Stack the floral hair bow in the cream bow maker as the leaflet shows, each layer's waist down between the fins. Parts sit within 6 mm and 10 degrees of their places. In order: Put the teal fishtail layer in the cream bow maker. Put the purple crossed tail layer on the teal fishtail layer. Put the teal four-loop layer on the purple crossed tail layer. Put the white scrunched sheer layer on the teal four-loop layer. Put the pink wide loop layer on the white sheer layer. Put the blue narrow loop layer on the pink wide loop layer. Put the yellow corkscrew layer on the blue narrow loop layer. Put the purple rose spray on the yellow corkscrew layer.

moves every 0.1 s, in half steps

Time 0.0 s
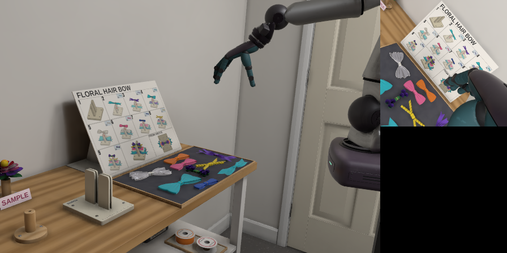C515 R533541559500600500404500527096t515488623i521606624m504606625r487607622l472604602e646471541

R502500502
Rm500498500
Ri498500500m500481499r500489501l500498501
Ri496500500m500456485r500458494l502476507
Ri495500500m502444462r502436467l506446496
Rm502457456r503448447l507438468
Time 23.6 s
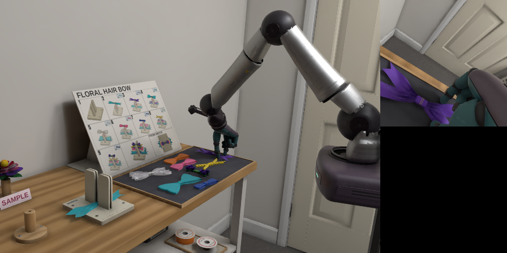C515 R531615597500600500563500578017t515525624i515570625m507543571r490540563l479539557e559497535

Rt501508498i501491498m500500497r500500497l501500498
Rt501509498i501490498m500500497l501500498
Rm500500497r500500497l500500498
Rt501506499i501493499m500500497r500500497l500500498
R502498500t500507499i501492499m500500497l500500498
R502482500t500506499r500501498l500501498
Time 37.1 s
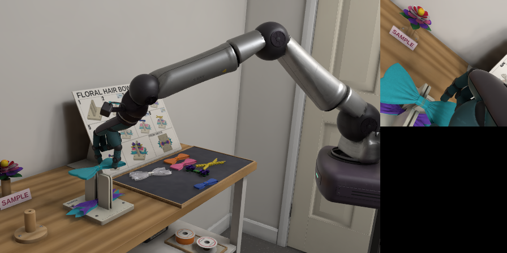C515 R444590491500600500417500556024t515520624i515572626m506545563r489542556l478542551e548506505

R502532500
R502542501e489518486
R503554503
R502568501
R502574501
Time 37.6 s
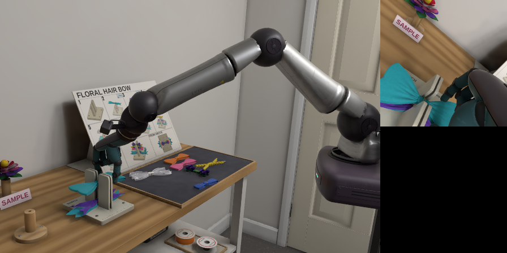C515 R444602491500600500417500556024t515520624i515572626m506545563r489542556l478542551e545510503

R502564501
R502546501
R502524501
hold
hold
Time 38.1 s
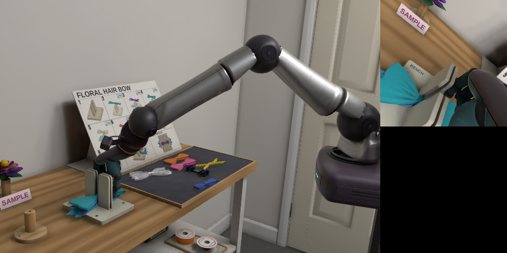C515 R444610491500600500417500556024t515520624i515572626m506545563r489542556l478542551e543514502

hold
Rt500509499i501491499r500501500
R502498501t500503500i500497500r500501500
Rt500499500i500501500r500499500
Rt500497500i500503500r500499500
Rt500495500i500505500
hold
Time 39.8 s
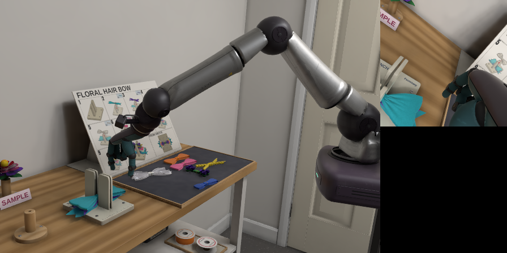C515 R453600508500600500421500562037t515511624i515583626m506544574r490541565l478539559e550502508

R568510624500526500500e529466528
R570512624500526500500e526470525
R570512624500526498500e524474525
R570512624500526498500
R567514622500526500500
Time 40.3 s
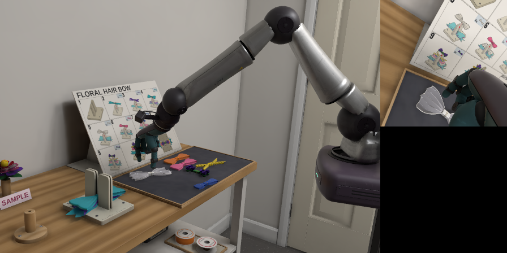C515 R467603534500600500435500576037t515511624i515583626m506544574r490541565l478539559e556495514

R563524611502522500500
R552536593502518500500
R537540561
R520538534
R509526514
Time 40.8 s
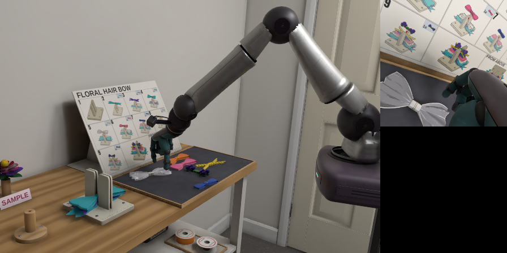C515 R476610549500600500442500582037t515511624i515583626m506544574r490541565l478539559e556496518

hold
R502502501
hold
hold
R504508499500504500500e493506489
R505518497t500505500i500497500e488512484
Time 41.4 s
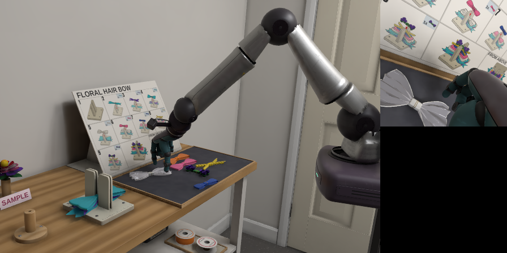C515 R476612550500600500443500582037t515511624i515583626m506544574r490541565l478539559e555497517

R505522497500504500500
R505520497i500496500
R504512499t500504500i500495500
Rt500504500i500494500
Ri500494500
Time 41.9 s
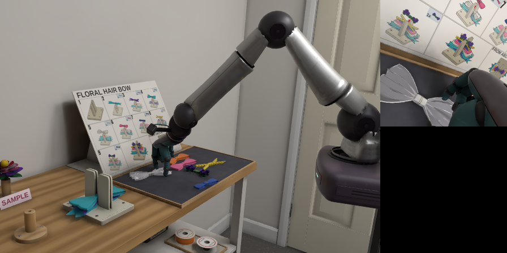C515 R477615549500600500444500583028t515517625i515576626m506544574r490541565l478539559e553499515

Rt500500499i500497500
Rt500505499i500493499m500500499l501500499
Rt501510499i501489498m500500497r500500497l501500497
Rt501512498i502488497
Rm500500497r500500497
R502486501t500514498i501488498m500500497r500500497l501501497
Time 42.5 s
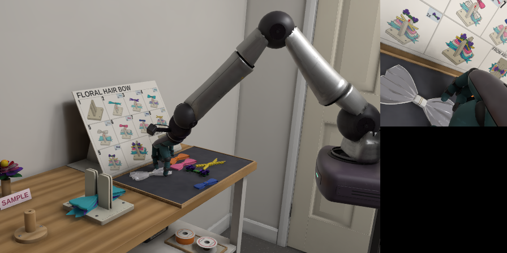C515 R477615549500600501444500583026t515518624i516574625m506544570r490541562l479539557e553499515

R500466502m500500497
R493442487498498500500t501513498m500500497r500500497
R481422463498494500500m500500497r500501497l500500498
R466416434500488500500
R453422412500480500500m500500497r500501497l500500498e518482488
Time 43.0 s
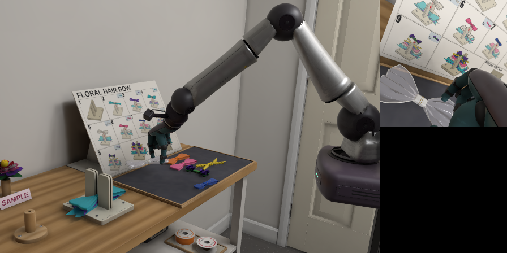C515 R473604544500600500442500581026t515518624i515575625m506544566r490541559l479540553e558493517

R446432400500476500500e508494482
R443438394500474500500e500500482
R442442390500474500500m500501498r500501499l500501499e492506481
R439448389498474500500e483514481
R439460387498474500500
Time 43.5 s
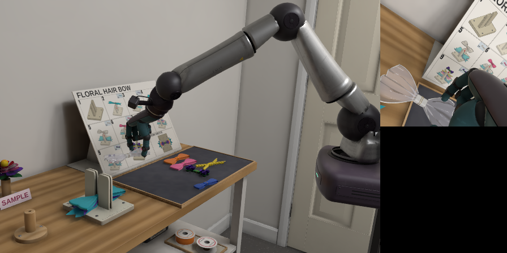C515 R459589518500600500426500568026t515518624i515575625m506545563r490542556l478541551e558493513

R437472385498474500500
R439484389500476500500
R443496396500480502500
R455502414
R467504436
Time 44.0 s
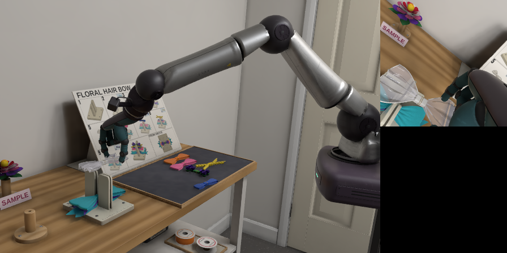C515 R446587496500600500417500556027t515518624i515575625m506545563r490542556l478541551e551502507

R481502461498498500500
R492502483e490514484
R499500494e498506490
hold
hold
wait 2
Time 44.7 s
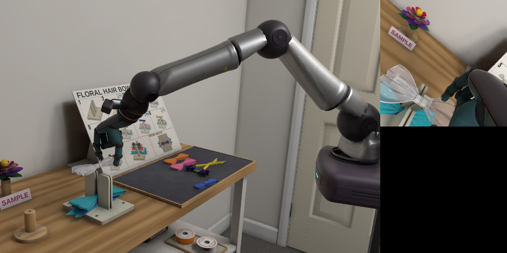C515 R444588492500600500417500556027t515518624i515575625m506545563r490542556l478541551e549505504

R504508501
R504518501500498500500
R504526501
R502528501
R502534501
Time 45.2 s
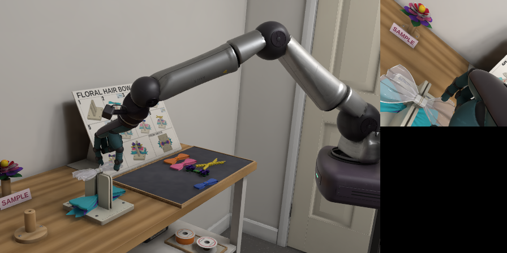C515 R445592492500600500417501555027t515518624i515575625m506545563r490542556l478541551e548506504

R502544501
R502556501
R502562501
R502554501
R502540501500500502500
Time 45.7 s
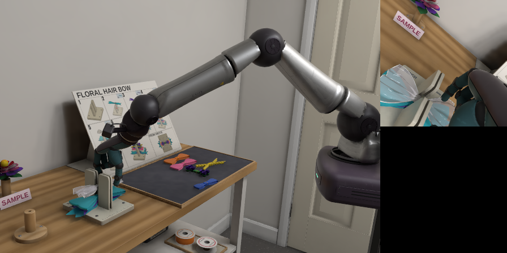C515 R445604492501600500417501555027t515518624i515575625m506545563r490542556l478541551e544511503

R504522501
hold
R502500500
hold
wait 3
Rt500509499i501490499l500501500
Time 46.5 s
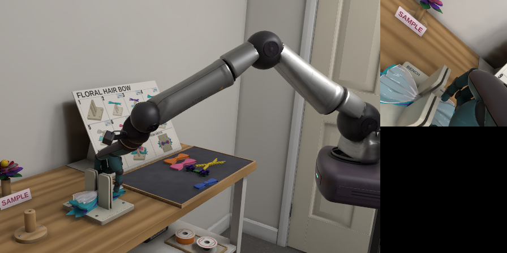C515 R445607492500600500417500555027t515518624i515575626m506545563r490542556l478541551e544512503

Rt500503500i500497500
Rt500499500i500501500l500499500
Rt500497500i500503500l500499500
Rt500495500i500505500
hold
Rt500498500m500499503r500499502l501500502
Rm500499507r500497503l501499503
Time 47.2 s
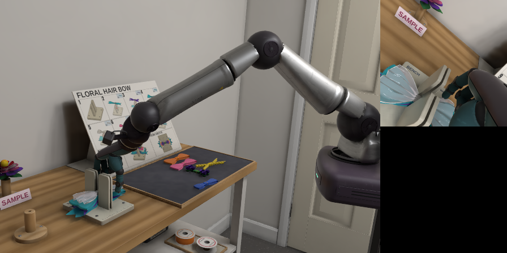C515 R445607492500600500417500555035t515513624i515580626m506544563r490542557l478541551e544512503

R502494501m500499509r500498506
R502476501r500499504l500499505
R506456507m500500505r500500503e513480503
R521442530r500500502e526458516
R541444560t500505500i500495500r500500504l501500503e538442530
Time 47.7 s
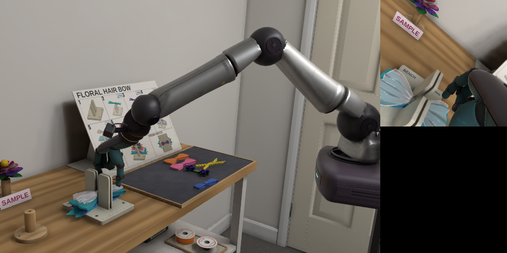C515 R445601493500600500417500555034t515513624i515581626m506543573r490540563l478539557e546508504

R558462591e545436543
R568486607t500505500i500494500e546442547
R574502614t500502500i500496499e545450545
R574508616t500506499i501492498m500500499r500500499l500500499e543456543
R576510616500502500500t500501500i500499500m500500501r499500500l499500500
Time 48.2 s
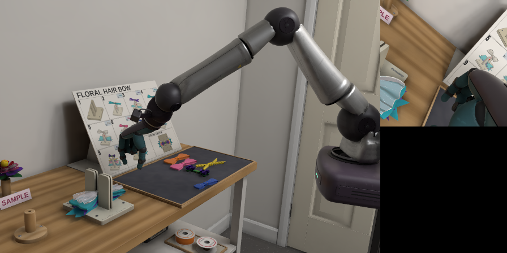C515 R459598515500600500417500555024t515519624i515573625m506543574r490540566l479539560e556495513

R576510618l499500500
R576510618m500500501r500500501l500500501
R576510616i500501500l501500500
R576510616500502498500e533478537
R576510616
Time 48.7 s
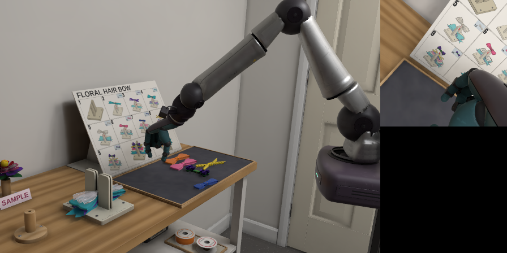C515 R474600538499600500417500556024t515519624i515574626m507543574r490540566l479539560e565489522

R574508616500502500500
R575510618
R574510616500502500500
R574514614
R567524602
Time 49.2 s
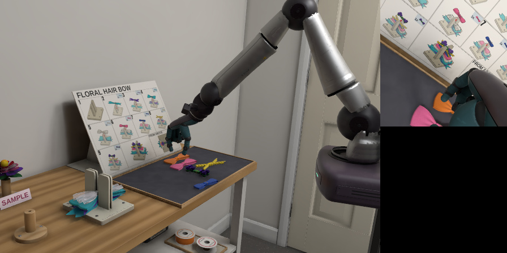C515 R489602563500600500418500557024t515519624i515574625m507543574r490540566l479539560e572486532

R557534587
R540540558
R524538531
R510524510
R503512503
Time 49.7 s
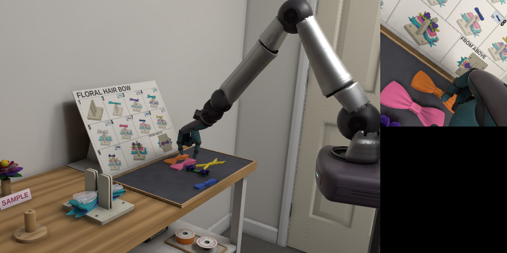C515 R499610577500600500418500557024t515519624i515574625m507543574r490540566l479539560e569489536

R502502501
hold
hold
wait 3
R500500498
hold
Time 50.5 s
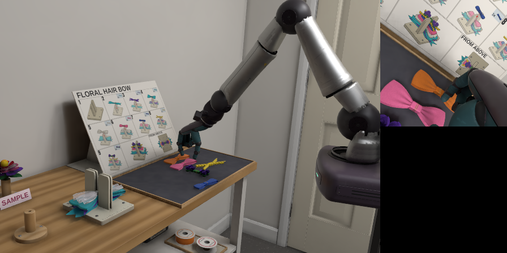C515 R499611577500600500418500557024t515519624i515574625m507543574r490540566l479539560e569489535

hold
R502498500
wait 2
R505502497
R509506494
R509514494500498500500
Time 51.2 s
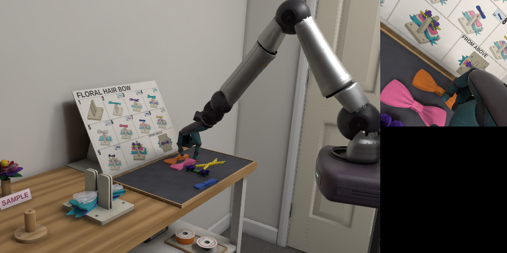C515 R499611577500600500418500557024t515519624i515574625m507543574r490540566l479539560e568489533

R505520497t500505500i500495500
R504522499e473516480
R502518501t500505500i500495500e476516483
R502510501t500504500i500495500e485510489
Rt500499500i500499500e492506494
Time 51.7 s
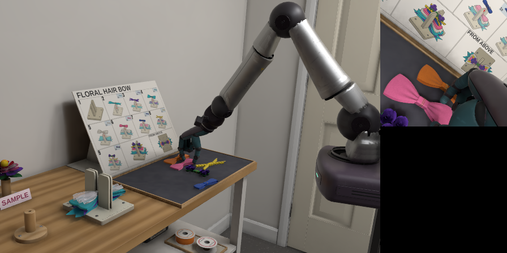C515 R500615576500600500417500556017t515524624i515569626m507543574r490540566l479539560e563492529

Rt500504499i500495499m500500499r500500499e496502499
Rt500507498i501493498m500500497r500500497l500500497
hold
Rt500508499i501493499m500500497r500500497l501500497
Rm500500497r500500497l501501498
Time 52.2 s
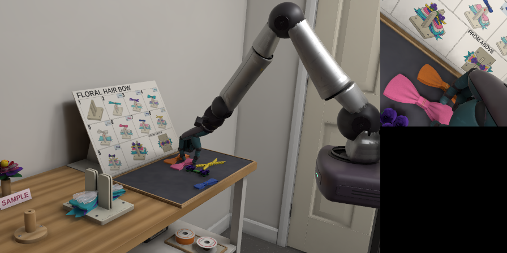C515 R500615576500600500417500556016t515525624i515568625m507543571r490540563l479539557e562492529

Rm500500497r500500497l501501498
R502490500t501508498i501492498m500500497r500500497l500500498
R501472498m500500497r500500497l500500498
R490448484t501510498i501490498m500500497l500500498
R475430461m500500497r500501498l500501498e567464534
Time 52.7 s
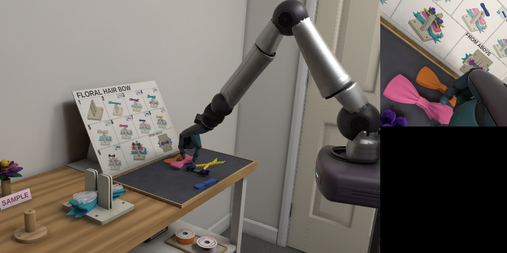C515 R499611575500600500417500556016t515525624i515567625m507543567r490540559l479540553e567489532

R456428432m500500497r500501498l500501498e549470509
R442442407t500511498i501489497m500501498e520482481
R434458392m500501498r499501499l500501499e497492468
R431466387i501488497l500501499e485500462
R429468389t501512497m500501499r499501499
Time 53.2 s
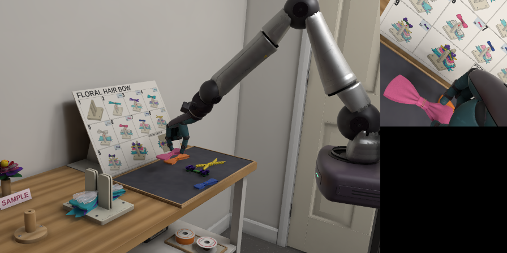C515 R487600557500600500418500557016t515525624i515567625m507544563r490541557l478541551e572485529

R429470389i502489497r500502499
R431470389
R431470387
R431468389e466520461
R429470389
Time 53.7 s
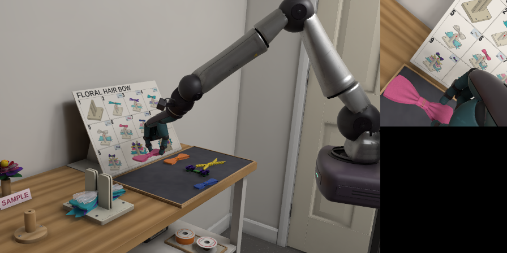C515 R471593533500600500418500557016t515525624i515567625m507545563r490543556l478542551e566488522

R429470389
R431472389
R431474389
R429480389500498502500e450546452
R432488393e447552449
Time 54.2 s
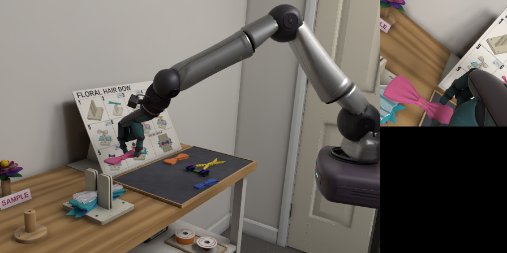C515 R457588511500600500418500557016t515525624i515567625m507545563r490543556l478542551e557495514

R438496401e449556450
R451500419e456552459
R464502441e466544469
R477502464e479530478
R490500484
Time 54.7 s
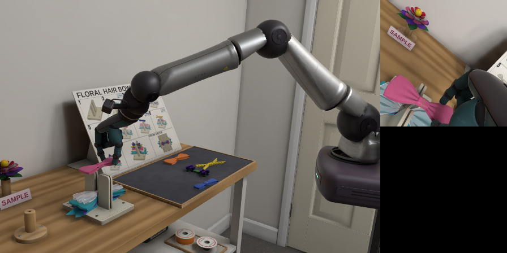C515 R444588492500600500417500556016t515525624i515567625m507545563r490543556l478542551e548505505

hold
R502498500
hold
hold
R502508501
R504516501
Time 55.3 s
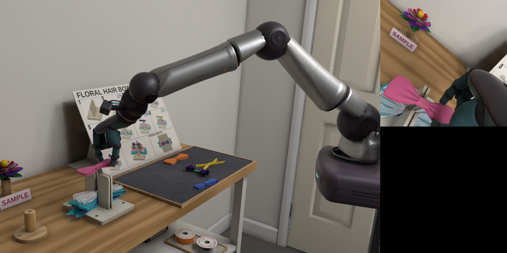C515 R444588491500600500417500556016t515525624i515567625m507545563r490543556l478542551e548506505

R504524501500502500500
R502526501
R502530501
R502534501
R502544501
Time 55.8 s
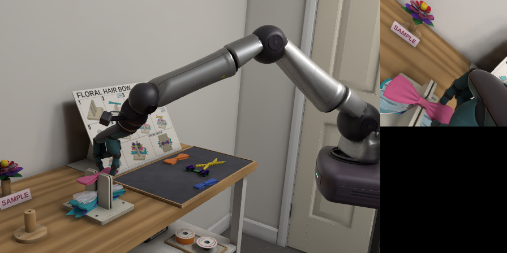C515 R444595491500600500418500557016t515525624i515567625m507545563r490543556l478542551e546508504

R502550501
R502546501
R502534501
R502518501
R502506501
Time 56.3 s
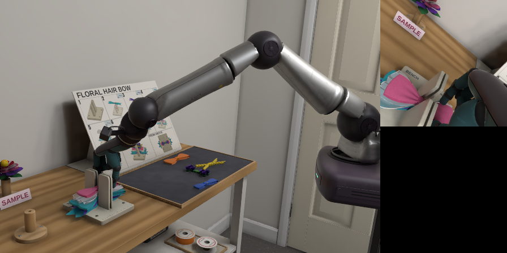C515 R444604491500600500418500557016t515525624i515567625m507545563r490543556l478542551e544512503

Rt502512497i501488497
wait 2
Rt501506499i501494499
Rt499500500i501500500
Rt500498500i501502500
Rt500496500i500504500
Rt500495500i500504500
hold
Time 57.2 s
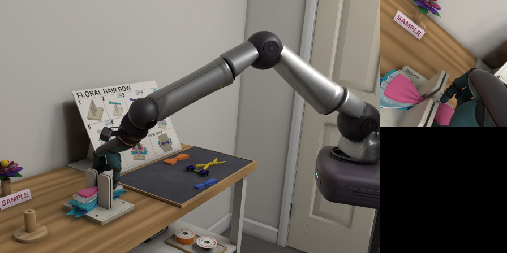C515 R444604491500600500418500557022t515522624i515571626m507545563r490543556l478542551e544512503

Rt500498500i500503500m500499505r500500503l500498504
Rm500499506r500499504l500499503
R502486500m500500506r500498507l501498506
R502466500m499500506l500500503
R517448510m499500505r500500503l500500503e520466506
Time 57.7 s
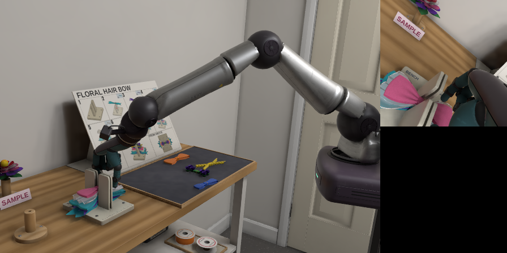C515 R444602491500600500418500557025t515520624i515574626m507544570r490541562l479540556e544511504

R543440527m500499504r500500502l500500502e540440513
R576452544500502500500t501503500i500496500r500499503l501499503e556424520
R599478557t501508499i501492499m500500499r500499501l501499501e565422524
R611500565500504498500t500502500i500498500m500500501r500499502l501499501e566428520
R618514567500506498500r500500501
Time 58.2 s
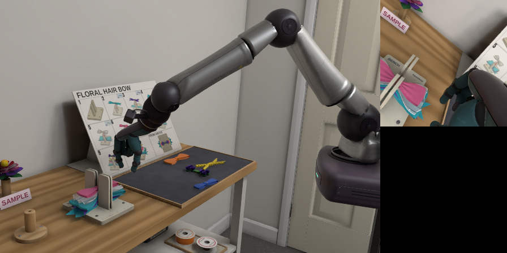C515 R456594498499600500418499557018t515524624i516569625m506544573r490540565l479539559e556496507

R619516569500506498500i499503500l500500501
R621518569500506500500
R618518567500506500500
R618518567500506500500
R618518567500506498500
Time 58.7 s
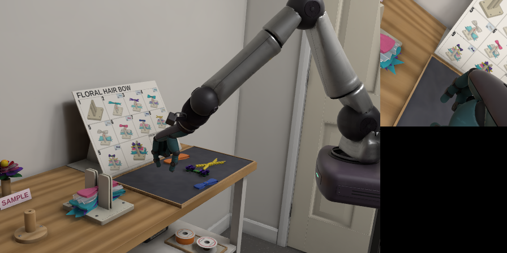C515 R484599514499600500421499561021t515522624i515572625m506543574r490540566l479539560e570484509

R618518567500506498500
R618518567500506498500e556472495
R618520567500506500500
R611526563500506500500
R599536555
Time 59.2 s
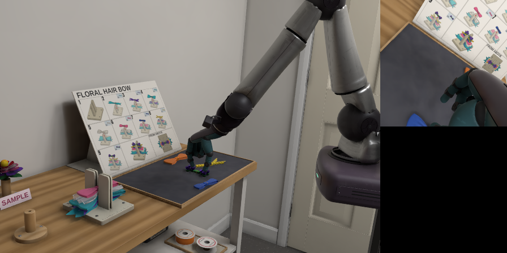C515 R509603528499600500424499564021t515522624i515572625m506543574r490540566l479539560e582478508

R573544543500504498500
R547544524
R524534513
hold
hold
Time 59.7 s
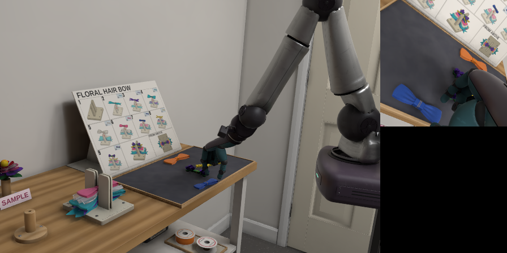C515 R519611534500600500425500566021t515522624i515572625m506543574r490540566l479539560e579480509

hold
R502500500
hold
hold
R500508502500502500500
R500516502500506500500t500505500i500496500
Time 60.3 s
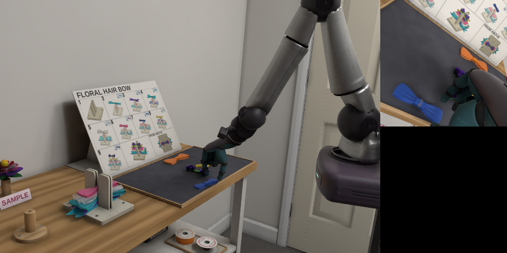C515 R519612534500600500425500566021t515522624i515572625m506543574r490540566l479539560e578480509

R500520502
R500518502t500505500i500496500
Rt500504500i500496500
R502504501t500504500i500496500
Rt500504500i500496500
